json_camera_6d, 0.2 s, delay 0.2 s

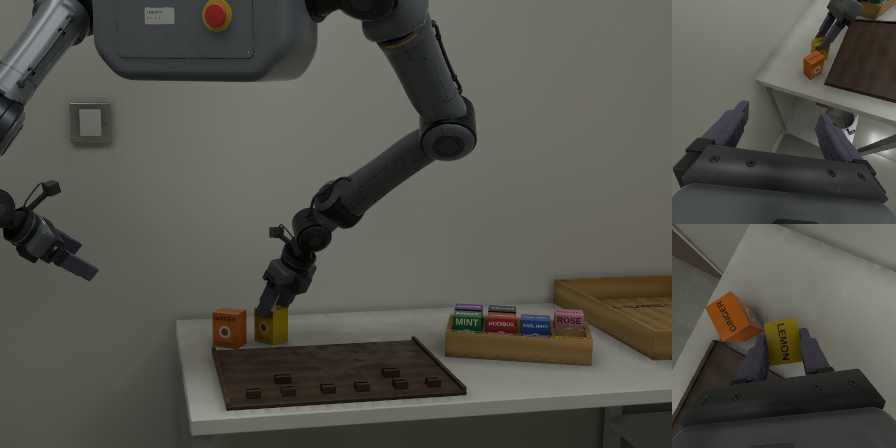R -131 173 1946, -40 78 49, 66 -12 74, 43. L -487 68 1799, 59 46 66, 50 43 -75, 94. Base. Camera 568, 1 -99 -17
{"right": {"position": [-0.131, 0.173, 1.946], "rotation": [-0.634, -0.618, 0.464, 0.662, -0.124, 0.739], "gripper": 0.043}, "left": {"position": [-0.487, 0.068, 1.799], "rotation": [0.628, -0.778, -0.024, 0.504, 0.430, -0.749], "gripper": 0.094}, "base": [0.000, 0.000, 0.000]}

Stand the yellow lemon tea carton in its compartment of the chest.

{"right": {"position": [-0.109, 0.108, 1.934], "rotation": [-0.502, -0.639, 0.583, 0.805, -0.098, 0.586], "gripper": 0.041}, "left": {"position": [-0.487, 0.067, 1.799], "rotation": [0.628, -0.778, -0.024, 0.504, 0.430, -0.749], "gripper": 0.094}, "base": [0.000, 0.000, 0.000]}
